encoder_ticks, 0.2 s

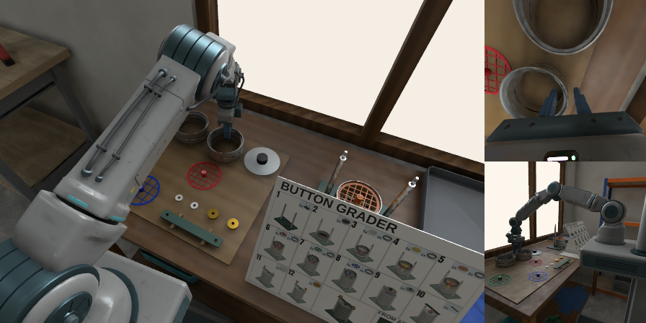R joints 9 68 20 68 -25 48 -87, 700 14 52, 0 0 -100, 98 22 0, 33. Torso joints 588. Base. Camera 59 -264 753, 59 21 -78, 35 -94 2
2154,2826,2271,2822,1763,2589,1060,33,588,0,0,2048

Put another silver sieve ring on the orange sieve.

2153,2826,2271,2821,1763,2589,1060,0,588,0,0,2048
